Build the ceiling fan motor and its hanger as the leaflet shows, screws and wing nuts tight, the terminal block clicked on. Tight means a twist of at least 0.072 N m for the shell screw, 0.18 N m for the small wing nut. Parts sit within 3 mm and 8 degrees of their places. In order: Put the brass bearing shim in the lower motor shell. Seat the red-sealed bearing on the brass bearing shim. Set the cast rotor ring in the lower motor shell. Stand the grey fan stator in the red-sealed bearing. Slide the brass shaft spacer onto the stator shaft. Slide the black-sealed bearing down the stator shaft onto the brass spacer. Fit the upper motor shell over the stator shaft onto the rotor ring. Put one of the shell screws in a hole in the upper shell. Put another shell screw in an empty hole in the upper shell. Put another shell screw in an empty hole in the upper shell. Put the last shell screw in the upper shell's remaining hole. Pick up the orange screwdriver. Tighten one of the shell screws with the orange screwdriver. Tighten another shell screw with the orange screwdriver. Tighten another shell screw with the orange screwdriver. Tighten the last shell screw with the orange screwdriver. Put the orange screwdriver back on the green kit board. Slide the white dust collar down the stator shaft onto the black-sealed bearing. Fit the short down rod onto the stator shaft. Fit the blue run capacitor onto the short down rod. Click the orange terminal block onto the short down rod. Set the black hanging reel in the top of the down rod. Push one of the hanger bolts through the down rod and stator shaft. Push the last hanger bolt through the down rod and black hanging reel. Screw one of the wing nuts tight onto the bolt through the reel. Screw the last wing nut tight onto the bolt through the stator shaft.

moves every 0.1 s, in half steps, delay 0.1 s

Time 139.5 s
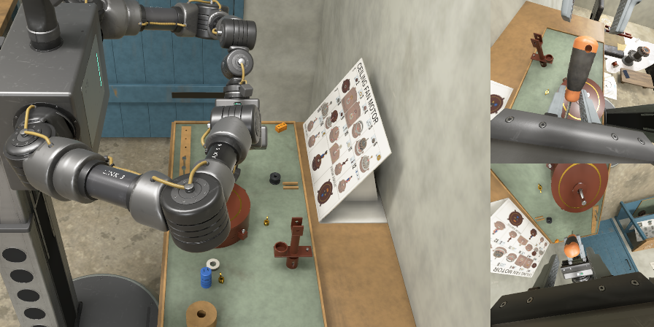C543 R506743526497575566400500496052e489687421 L505762541503571430400500496026e484731645

R498532527
R498536531
R498538533
R496538532
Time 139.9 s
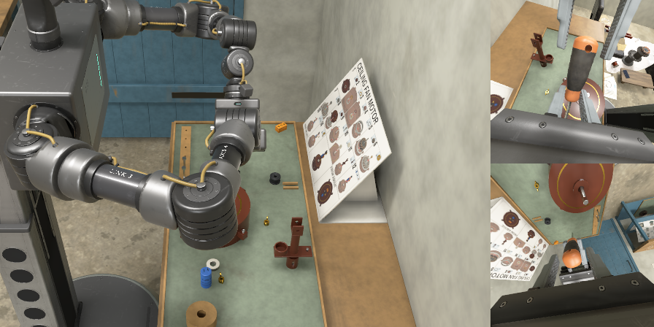C543 R506751533497575566400500496052e493691427 L505763541503571430400500496026e484731645

R498530527
R500522521
R500512515
R498508506
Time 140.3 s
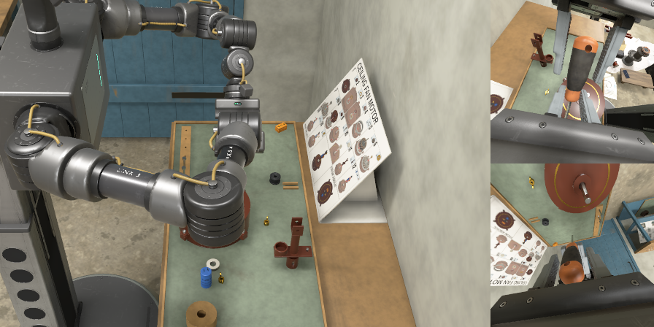C543 R505756538497575566400500496052e495695431 L505763541503571430400500496026e484731645

R499502502
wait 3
R498500499500500500460
R498500499500500500460
R500500500500500500460
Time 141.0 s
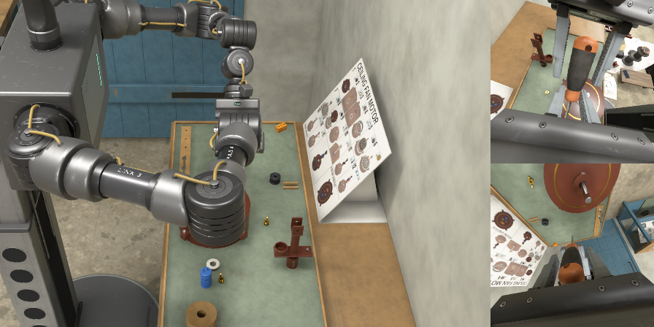C543 R505756538497575566400500496052e496695431 L505763541503571429400500496026e484731645

R500500500500500500460
R498500499500500500467e499492502
hold
hold
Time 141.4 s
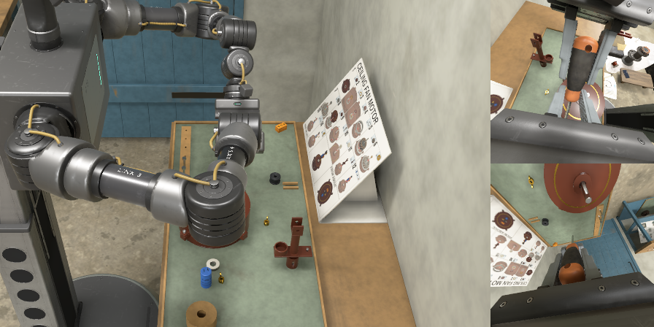C543 R506756538498575566400500496033e495694431 L505762541503571429400500496026e484731645

hold
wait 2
L502500501500498500520
hold
hold
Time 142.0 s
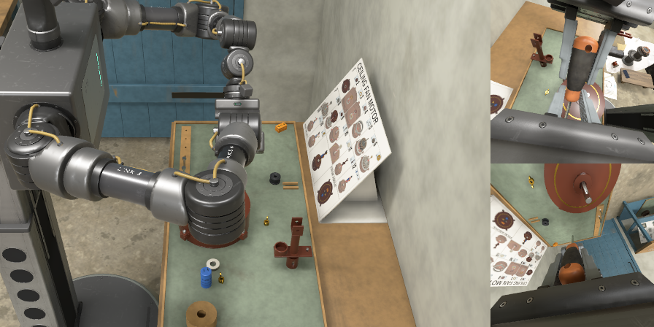C543 R505756538497575566400500496033e495694431 L506763541503571429400500495039e484731645

hold
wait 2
L497496503
L497490510
L498480520
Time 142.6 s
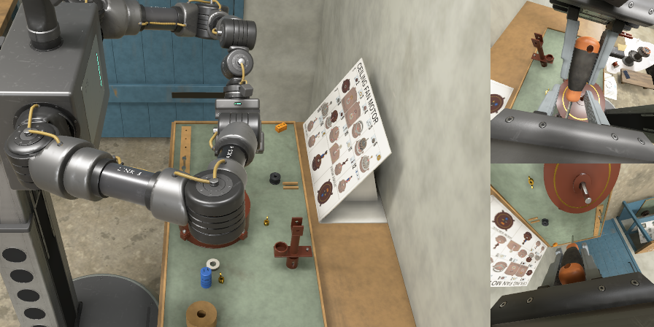C543 R505756538497575566400500496033e495694431 L505762542503571430400500495046e484730646

L498468531
L498460546
L496456559
R497500503498492493500 L495460580e462462566
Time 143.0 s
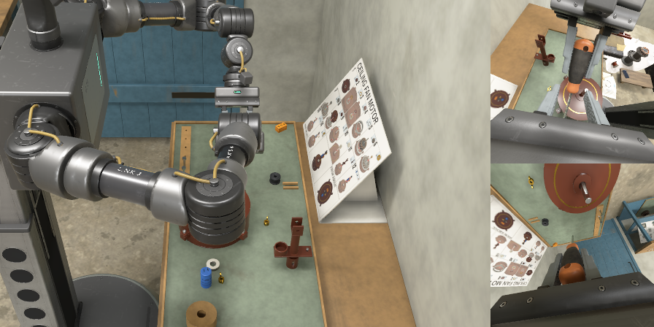C543 R505756538497575566400500496033e495694431 L505755550504571430400500495046e481725653

R492500504497482484500 L495470601
R482500509493462470500 L494484618
R470502514488440452500 L494500624
R465502516484422440500 L494510622
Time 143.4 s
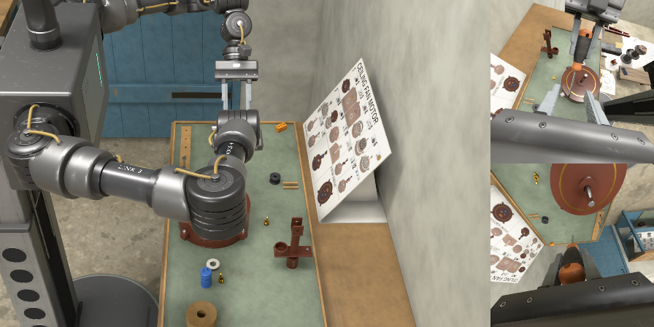C543 R503756539497578563404515476033e497690436 L504750571504571430400500495046e466720671

R463502516482414438500e510444560 L494514618
R462500515482408439500e508442568 L495510599
R462500515481404441500e504444571 L496506570
R462500515482402446500e501448574 L498504537
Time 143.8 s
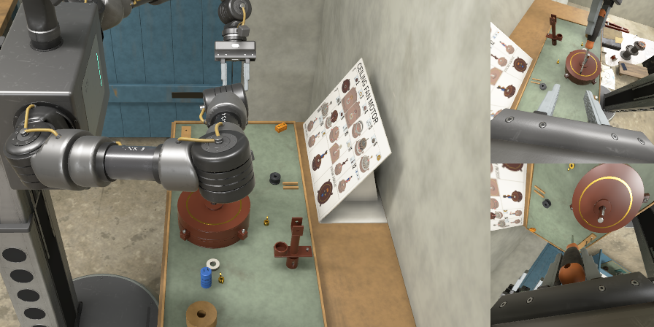C543 R495757542498587549453543423033e499679450 L503752595504571429400500495046e453718681

R462500513482402452500e497450575
R462498515483398457500e492450577
R462498515482396458500
R462500515481394462500
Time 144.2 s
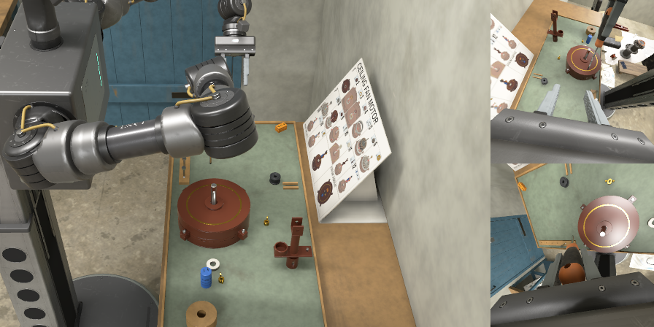C543 R487757546498594535533534412033e497668466 L503753598503571429400500495046e452717682

R461500517481394467500
R462502515482394471500e477464579
R462506515483390476500e472464581 L500500500
R464510514481392481500
